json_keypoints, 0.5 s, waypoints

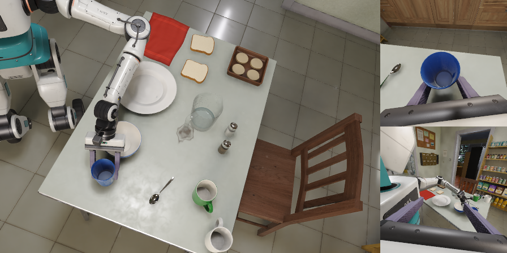R 309 -58 438, -7 95 -30, 100 5 -8, 128. L 598 307 38, 56 -17 -81, -29 -96 0, 68. Camera 943 345 1134, -38 26 -89, 28 95 16
{"right": {"points": [317.7, -172.2, 473.8, 235.2, -61.8, 443.9, 382.6, -54.4, 431.6]}, "left": {"points": [530.3, 328.1, 134.6, 585.0, 265.3, 37.8, 610.8, 349.1, 37.7]}}

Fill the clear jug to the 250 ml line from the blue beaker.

{"right": {"points": [317.3, -172.2, 473.9, 234.9, -61.8, 444.0, 382.2, -54.3, 431.8]}, "left": {"points": [529.8, 327.9, 132.4, 585.0, 266.5, 35.5, 609.9, 347.7, 35.4]}}
